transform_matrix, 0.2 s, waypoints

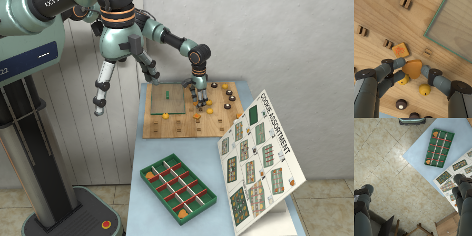R 623 -10 1380, 0 0 -100, 0 100 0, 126, tips 0 -75 146, 12 74 147, -12 74 147. L 387 567 922, 0 0 -100, -92 39 0, 24, tips 0 21 145, 12 -20 147, -12 -20 147. Base. Camera 1048 -353 1741, -50 59 -63, 76 64 0
right matrix: -1.000 0.000 -0.002 0.623 0.000 1.000 -0.003 -0.010 0.002 -0.003 -1.000 1.380; gripper: 0.126; thumb: 0.000 -0.075 0.146; index: 0.012 0.074 0.147; middle: -0.012 0.074 0.147
left matrix: -0.385 -0.923 -0.002 0.387 -0.923 0.385 0.002 0.567 -0.001 0.002 -1.000 0.922; gripper: 0.024; thumb: 0.000 0.021 0.145; index: 0.012 -0.020 0.147; middle: -0.012 -0.020 0.147
base: 0.000 0.000 0.000

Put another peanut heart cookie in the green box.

right matrix: -1.000 0.000 -0.003 0.623 0.000 1.000 -0.001 -0.010 0.003 -0.001 -1.000 1.379
left matrix: -0.253 -0.967 0.003 0.411 -0.967 0.253 -0.005 0.515 0.004 -0.004 -1.000 0.922; gripper: 0.010; thumb: 0.000 0.019 0.145; index: 0.012 -0.017 0.146; middle: -0.012 -0.018 0.146
